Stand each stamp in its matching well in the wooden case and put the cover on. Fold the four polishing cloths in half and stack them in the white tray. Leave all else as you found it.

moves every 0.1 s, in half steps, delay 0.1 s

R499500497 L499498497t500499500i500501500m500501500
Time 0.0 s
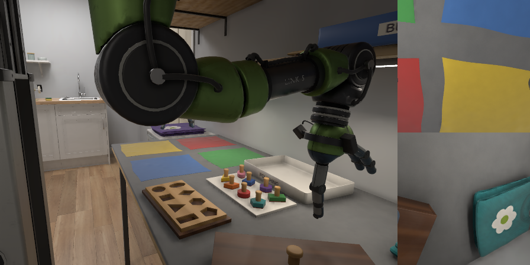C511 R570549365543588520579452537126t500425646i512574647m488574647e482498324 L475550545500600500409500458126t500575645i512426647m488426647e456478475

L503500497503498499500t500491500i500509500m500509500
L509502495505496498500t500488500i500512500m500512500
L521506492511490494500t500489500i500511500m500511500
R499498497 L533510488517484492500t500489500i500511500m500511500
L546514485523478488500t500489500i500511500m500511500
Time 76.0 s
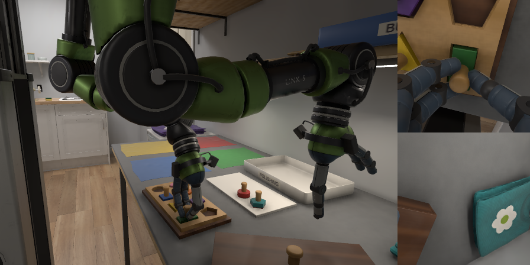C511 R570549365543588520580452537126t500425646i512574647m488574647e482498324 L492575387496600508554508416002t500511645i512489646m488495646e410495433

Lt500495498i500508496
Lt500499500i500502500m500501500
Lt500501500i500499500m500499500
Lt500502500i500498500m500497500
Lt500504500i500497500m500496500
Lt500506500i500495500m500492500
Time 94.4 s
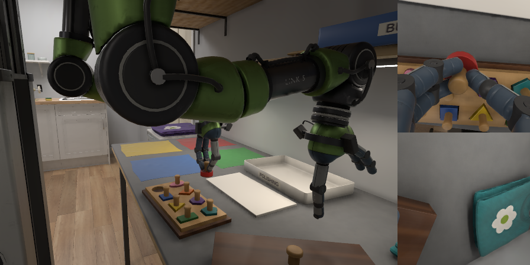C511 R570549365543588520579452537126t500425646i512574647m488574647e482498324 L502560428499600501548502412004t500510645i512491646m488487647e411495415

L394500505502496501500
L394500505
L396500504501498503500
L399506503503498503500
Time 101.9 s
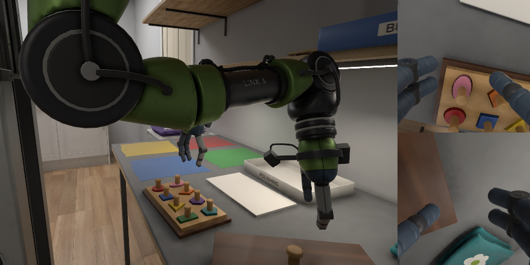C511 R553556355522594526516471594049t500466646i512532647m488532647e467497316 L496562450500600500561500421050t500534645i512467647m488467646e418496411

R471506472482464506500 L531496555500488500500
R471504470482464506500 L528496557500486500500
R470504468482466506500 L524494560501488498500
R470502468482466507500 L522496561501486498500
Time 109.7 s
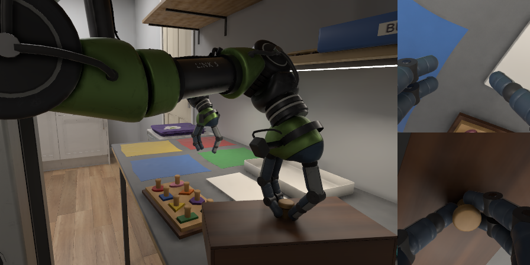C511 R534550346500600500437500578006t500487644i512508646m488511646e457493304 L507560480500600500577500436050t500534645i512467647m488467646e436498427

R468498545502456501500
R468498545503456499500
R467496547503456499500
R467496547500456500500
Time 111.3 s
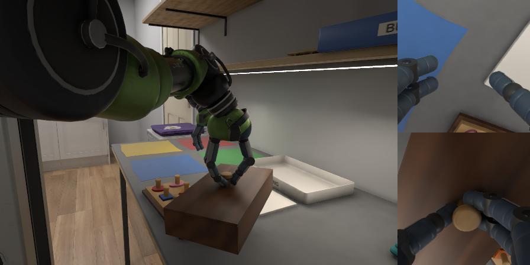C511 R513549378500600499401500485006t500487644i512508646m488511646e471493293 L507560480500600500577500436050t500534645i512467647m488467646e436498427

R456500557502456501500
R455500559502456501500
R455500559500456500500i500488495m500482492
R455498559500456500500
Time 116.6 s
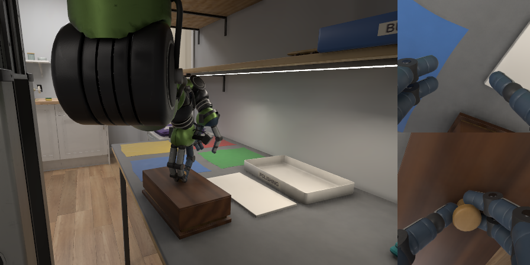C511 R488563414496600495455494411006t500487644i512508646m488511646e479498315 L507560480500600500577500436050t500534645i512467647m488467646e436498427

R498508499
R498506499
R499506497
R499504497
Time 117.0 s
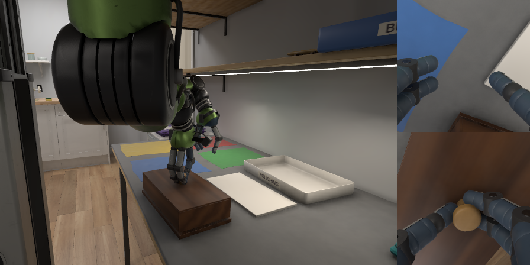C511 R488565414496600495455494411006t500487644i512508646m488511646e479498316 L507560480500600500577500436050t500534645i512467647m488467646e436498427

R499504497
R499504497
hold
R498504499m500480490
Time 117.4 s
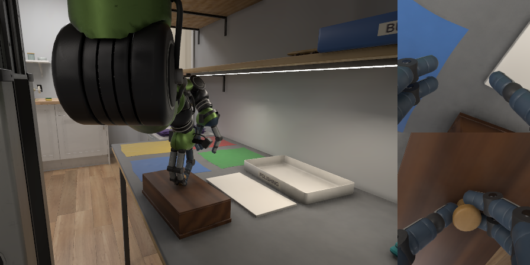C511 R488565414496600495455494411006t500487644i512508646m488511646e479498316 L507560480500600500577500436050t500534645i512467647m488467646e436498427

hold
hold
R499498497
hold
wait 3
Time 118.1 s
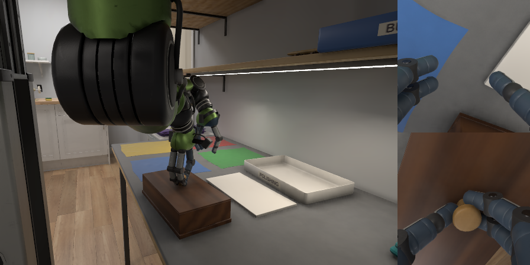C511 R488565414496600495455494411006t500487644i512508646m488511646e479498316 L507560480500600500577500436050t500534645i512467647m488467646e436498427

hold
R498500499t500508497i500494498m500490496
Rt500501500i500499500m500499500
Rt500498500i500501500m500501500
Rt500497500i500503500m500503500
Rt500496500i500504500m500503500
Rt500491501i500512500m500509500
Rt500479501i500519500m500519499
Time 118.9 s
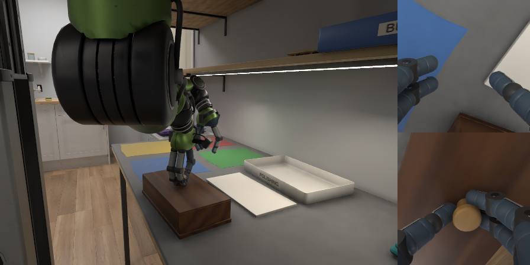C511 R488565414496600495455494411011t500485644i512511646m488515647e479498316 L507560480500600500577500436050t500534645i512467647m488467646e436498427

Rt500476501i500519500m500515499
Rt500477500i500512500
Rt500483500i500505500m500503500
hold
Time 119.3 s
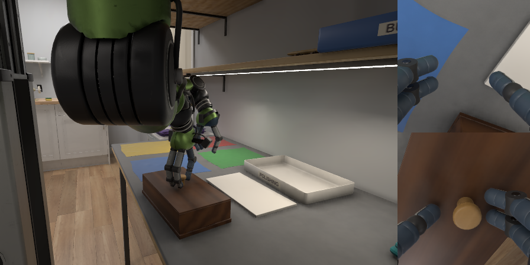C511 R488565414496600495455494411050t500463644i512531646m488531646e479498316 L507560480500600500577500436050t500534645i512467647m488467646e436498427

Rt500493501
Rt500497501
Rt500499502
Rt500501502
Rt500502501
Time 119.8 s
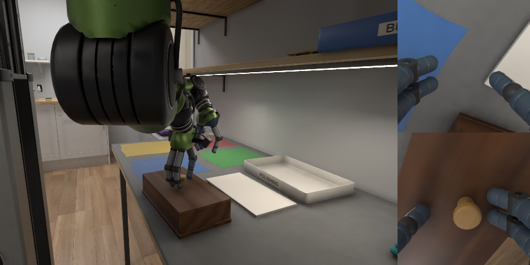C511 R488565414496600496454495411055t500459646i512531646m488531646e479498315 L507560480500600500577500436050t500534645i512467647m488467646e436498427

Rt500503501
Rt500504501
Rt500505501
Rt500506500
Rt500507500
Rt500507499
Rt500507499
R499504493t500501499i500505500m500505500 Lt500502500i500497500m500497500
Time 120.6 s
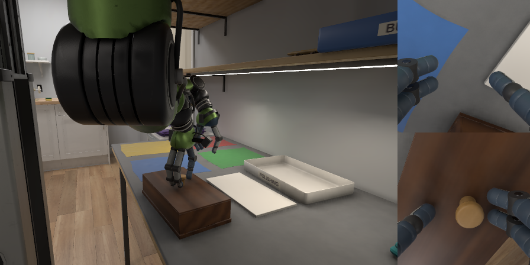C511 R488565415496600496455495411050t500464646i512531646m488531646e479498315 L507560480500600500577500436050t500534645i512467647m488467646e436498427

R498498495t500499500 L503498499503504499500
R500492496t500497500i500504500m500504500 L504496502508510497500t500502500
R500480496t500497500 L511494505513518495500i500499500
R501468498 L514494508518524493500
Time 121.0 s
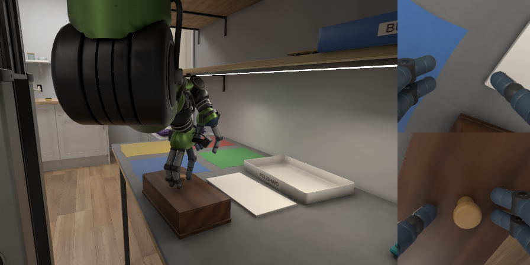C511 R488565414496600495455494411054t500464645i512535646m488535646e479498315 L508560480501600502576500435054t500536645i512465647m488465646e436498427

R499458497t500500501 L518492510524530490500
R501452498t500501500 L519492510526534489500
R503452493t500501500 L522490509529538488500
R509454489 L523488508529538488500
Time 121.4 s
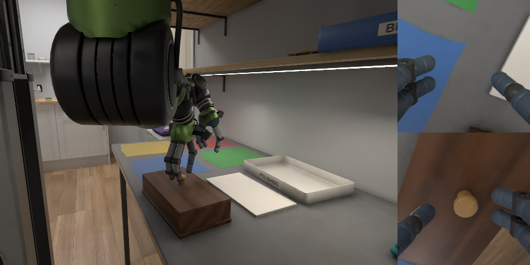C511 R488558414496600495455494411055t500463646i512535646m488535646e479498315 L511559482508599514563506423054t500536645i512465646m488465646e435498426

R513462484498504499500 L525486506529540488500
R517470481498510499500 L524484504527538488500
R518476477501514498500 L525484502526538489500
R522476474501518498500 L526482500526538489500
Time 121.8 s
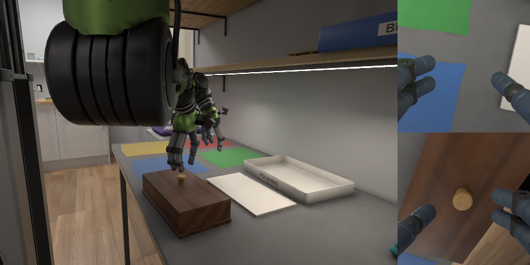C511 R490552412496600495452493413055t500464645i512535646m488535646e478497313 L516557484519594527546516412054t500536645i512465646m488465646e434498425

R525476472501518498500 L527482498526540489500
R528476471501518498500 L526480496526540489500
R529478469501518498500 L527480494526540489500
R529478467501518498500 L527478492526540489500
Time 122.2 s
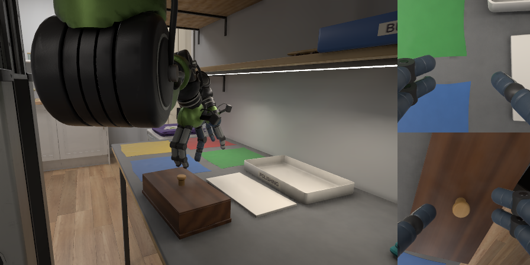C511 R495548408496600496443494418055t500464645i512535646m488535646e478497309 L520554484531588535527527408054t500536645i512465646m488465646e433498424

R529476467499518497500 L528478490526540489500
R531476468499518497500 L527478488525540491500
R529476469501518498500 L526478485524540490500
R529476469501518498500 L525476482524540490500
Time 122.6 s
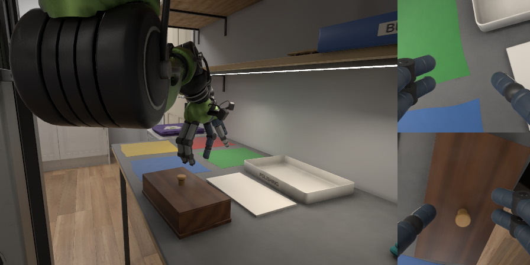C511 R499545403497600496436495423055t500464645i512535646m488535646e477497307 L525551483543582539510539408054t500536645i512465646m488465646e433498423

R529478469501516498500 L523476482524540490500
R529478467501516498500 L525476478525540491500
R529478467501516498500 L523476477525540491500
R529476467501518498500 L522476474525540491500
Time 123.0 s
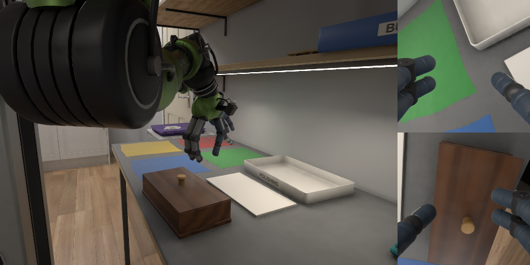C511 R505541398497600497428496431055t500464645i512535646m488535646e474496303 L530547480557573538489552416054t500536645i512465646m488465646e431498422

R529476467499518497500 L521476472524542490500
R529476469499518497500 L520478469524542490500
R529476469499518497500 L520478467523542492500
R529476469501518498500 L519478467525540493500
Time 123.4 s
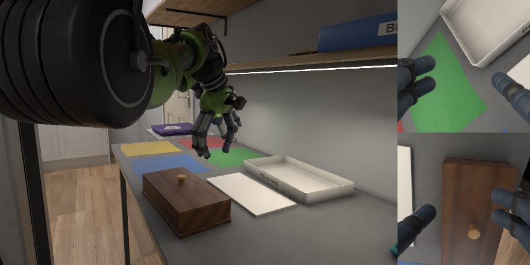C511 R510537392498600498421497438055t500464645i512535646m488535646e472495301 L534543476569565532474564428054t500536645i512465646m488465646e429498420

R529476467501518498500 L517476464525542493500
R529476467501518498500 L514476462525542493500
R529476467501518498500 L512478462525542493500
R529476469499518497500 L511480459523542492500
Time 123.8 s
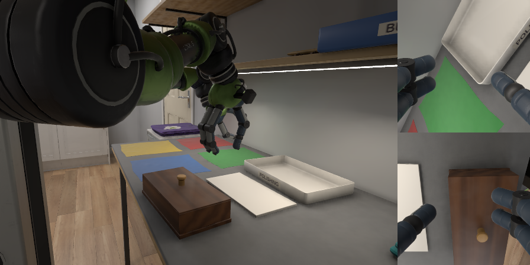C511 R514534388498600498416497445055t500464645i512535646m488535646e471495300 L537540471577559525463573443054t500536645i512465646m488465646e428498420

R529476469499516497500 L511480459522542494500
R528478471499516497500 L509480458522540494500
R525480472501516498500 L508482462521536496500
R522482474501514498500 L505486467519532495500
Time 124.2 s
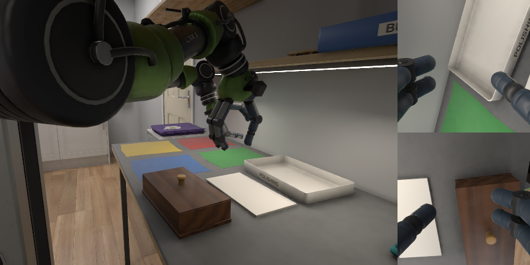C511 R520529382499600499411498455055t500464645i512535646m488535646e468495300 L539536463584553511453581466054t500536645i512465646m488465646e426498419

R517486481501510498500 L504488476513524495500
R510490487 L502492481510516498500
R505494493500504500500 L500496489505510498500
hold
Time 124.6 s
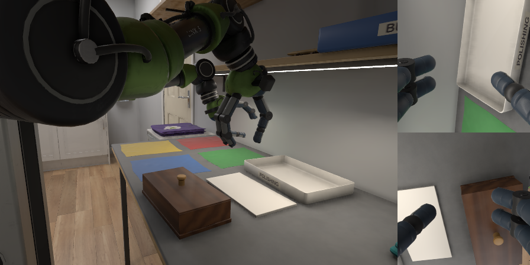C511 R523527379499600499408499460055t500464645i512535646m488535646e467494300 L540534459586551504451585479054t500536645i512465646m488465646e425498419

hold
hold
hold
L496498494502504501500
L497496488504510500500
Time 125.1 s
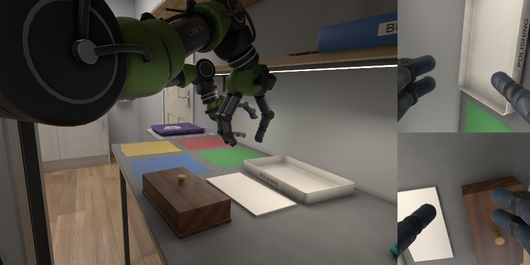C511 R523527379499600499408499461055t500464645i512535646m488535646e467495300 L540534458586550503451585480054t500536645i512465646m488465646e425498419

L497492477512518498500
L496490468516526498500
L498488460519534495500
L495486456521538496500
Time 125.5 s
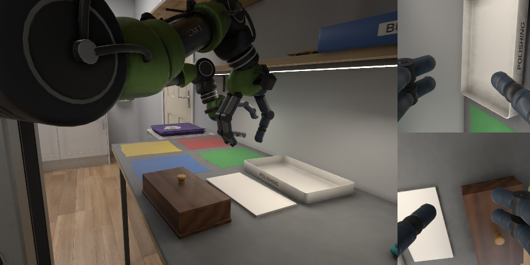C511 R523527379499600499408499461055t500464645i512535646m488535646e467495300 L540533455587550497450586491054t500536645i512465646m488465646e424497418

L495486455521542496500
L494488454523542497500
L492488453523542497500
L489490454523542497500
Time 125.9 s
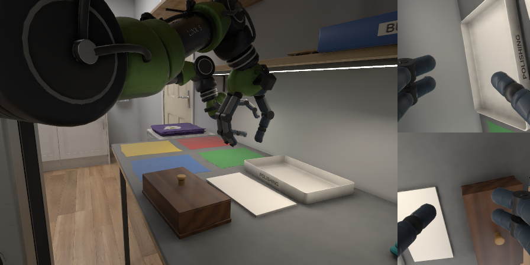C511 R523527379499600499408499461055t500464645i512535646m488535646e467495300 L540531447585549483452587513054t500536645i512465646m488465646e422497418

L486492455523542497500
L486492455523542497500
L486492457523540497500
L483494458523540497500
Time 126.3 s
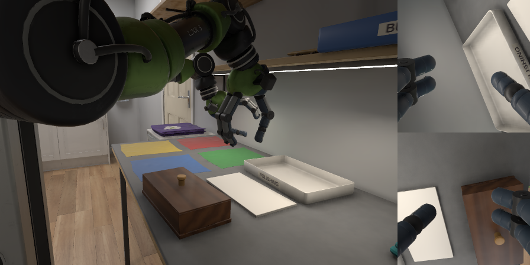C511 R523527379499600499408499461055t500464645i512535646m488535646e467495300 L538530439581551470460585535054t500536645i512465646m488465646e420497418

L482496460525540498500
L480496459525542498500
L480496461524542499500
L477496462522542499500
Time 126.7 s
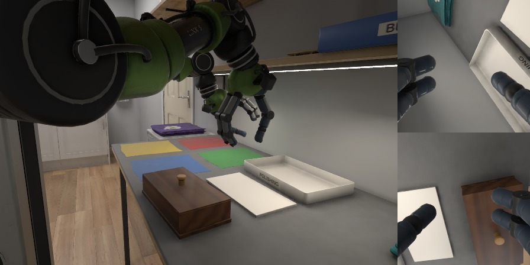C511 R523527379499600499408499461055t500464645i512535646m488535646e467495300 L535530432573555459471579554054t500536645i512465646m488465646e418497418

L476498464524540499500
L475498466524540499500
L475500468524540499500
L474498469524542499500
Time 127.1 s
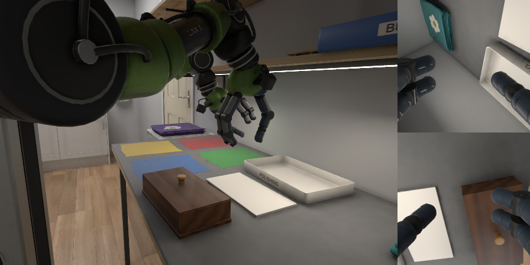C511 R523527379499600499408499461055t500464645i512535646m488535646e467495300 L531529427564560452484571568054t500536645i512465646m488465646e417497418

L473500471524542499500
L473500471524540499500
L474500474524540499500
L473500476526540500500
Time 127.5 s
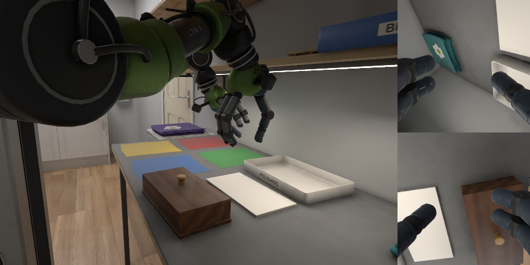C511 R523527379499600499408499461055t500464645i512535646m488535646e467495300 L526530422551568447503560580054t500536645i512465646m488465646e414496419

L472500479526540500500
L471502481526540500500
L472500484525540502500
L471500486525540502500
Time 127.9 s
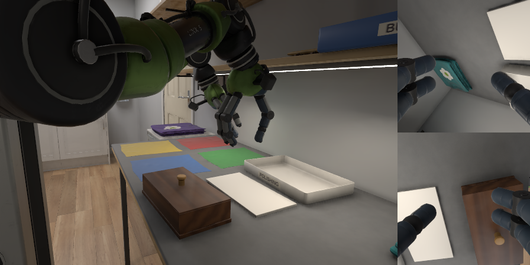C511 R523527379499600499408499461055t500464645i512535646m488535646e467495300 L522530418539576447522548585054t500536645i512465646m488465646e413496419

L472500488525538502500
L472500488526538500500
L473498491528538501500
L475498494528540501500
